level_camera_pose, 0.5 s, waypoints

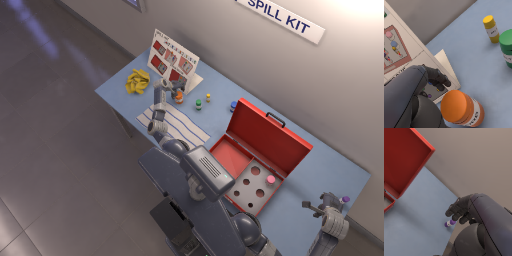R 498 1162 208, 0 100 0, 57 0 82, 70, tips 15 4 124, 21 89 126, 4 89 125, -12 90 122, -28 92 108. L -158 1483 1030, 0 100 0, -68 0 -73, 76, tips 15 -1 124, 24 -92 126, 6 -92 125, -10 -40 66, -21 -39 59. Base. Camera 2393, -4 89 46, 100 4 0
R625790302500600500557500582070t500500500i500500500m500500500r500500500l500500500 L461871508500600500432500427076t500500500i500500500m500500500r500500500l500500500 B500500500

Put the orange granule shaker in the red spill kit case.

L461878507500600501432501427076l500500499
